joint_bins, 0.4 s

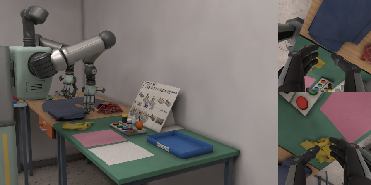R joints 113 6 -112 112 -64 14 -33, 410 20 135, -1 0 -100, -67 -74 1, 25, tips 0 -22 145, 23 21 147, 0 20 146, -23 21 147. L joints 136 63 -133 137 -75 12 6, 374 305 173, 1 0 -100, 89 46 0, 34, tips 0 27 145, 23 -25 147, 0 -25 146, -23 -25 147. Torso joints 716. Base. Camera -323 -1808 566, 50 85 -17, 86 -51 0

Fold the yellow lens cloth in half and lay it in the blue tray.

120 89 117 80 134 140 64 52 128 128 128 128 128 128 128 128 128 128 128 128 129 131 127 126 124 129 129 69 128 128 128 128 128 128 128 128 128 128 128 128 128 128 128 128
